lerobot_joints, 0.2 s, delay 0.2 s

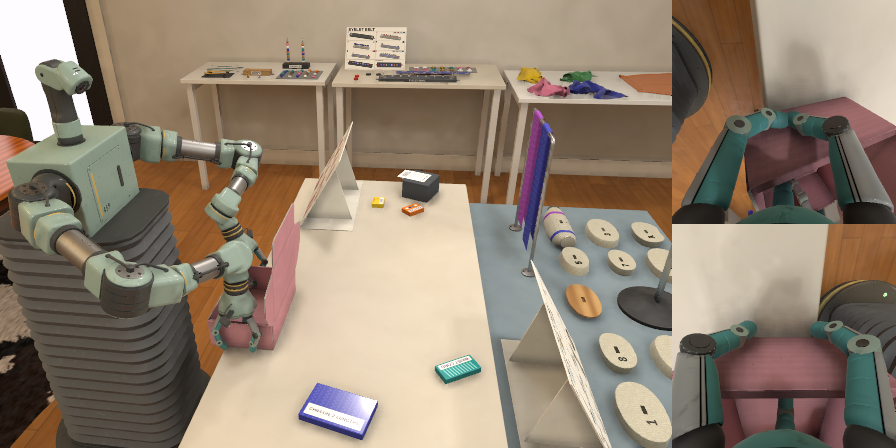R joints 78 36 -97 99 -135 100 66, 486 -195 21, -1 -10 -99, -86 51 -5, 63, tips 0 -43 147, 36 22 147, -28 20 146. L joints 75 28 -100 120 -161 94 99, 456 61 30, 36 -10 -93, 83 49 27, 4, tips 0 10 144, 5 1 140, -12 -9 144. Torso joints 348. Base. Camera 896 -1203 942, -13 86 -48, 99 14 -2
{"right_j1.pos": 77.8, "right_j2.pos": 35.6, "right_j3.pos": -97.1, "right_j4.pos": 99.3, "right_j5.pos": -135.4, "right_j6.pos": 100.3, "right_j7.pos": 65.9, "right_grip.pos": 44, "right_thumb_x.pos": 0.0, "right_thumb_y.pos": -43.0, "right_thumb_z.pos": 146.5, "right_index_x.pos": 35.7, "right_index_y.pos": 21.7, "right_index_z.pos": 146.9, "right_middle_x.pos": -27.7, "right_middle_y.pos": 19.7, "right_middle_z.pos": 146.0, "left_j1.pos": 74.8, "left_j2.pos": 27.7, "left_j3.pos": -100.5, "left_j4.pos": 120.2, "left_j5.pos": -161.3, "left_j6.pos": 94.0, "left_j7.pos": 99.5, "left_grip.pos": 3, "left_thumb_x.pos": 0.0, "left_thumb_y.pos": 9.8, "left_thumb_z.pos": 144.0, "left_index_x.pos": 5.4, "left_index_y.pos": 1.5, "left_index_z.pos": 140.2, "left_middle_x.pos": -11.7, "left_middle_y.pos": -9.3, "left_middle_z.pos": 144.1, "t1.pos": 348.1, "forward.pos": 0.0, "left.pos": 0.0, "turn_left.pos": 0.0}

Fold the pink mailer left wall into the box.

{"right_j1.pos": 78.8, "right_j2.pos": 29.9, "right_j3.pos": -97.2, "right_j4.pos": 84.1, "right_j5.pos": -132.2, "right_j6.pos": 98.7, "right_j7.pos": 56.7, "right_grip.pos": 55, "right_thumb_x.pos": 0.0, "right_thumb_y.pos": -42.6, "right_thumb_z.pos": 146.6, "right_index_x.pos": 36.8, "right_index_y.pos": 21.1, "right_index_z.pos": 146.9, "right_middle_x.pos": -49.3, "right_middle_y.pos": 25.8, "right_middle_z.pos": 147.5, "left_j1.pos": 75.5, "left_j2.pos": 26.7, "left_j3.pos": -98.6, "left_j4.pos": 109.1, "left_j5.pos": -154.5, "left_j6.pos": 86.9, "left_j7.pos": 93.1, "left_grip.pos": 2, "left_thumb_x.pos": 0.0, "left_thumb_y.pos": -6.2, "left_thumb_z.pos": 134.3, "left_index_x.pos": -10.7, "left_index_y.pos": 5.8, "left_index_z.pos": 129.5, "left_middle_x.pos": 9.2, "left_middle_y.pos": 5.4, "left_middle_z.pos": 129.0, "t1.pos": 348.4, "forward.pos": 0.0, "left.pos": 0.1, "turn_left.pos": 0.0}
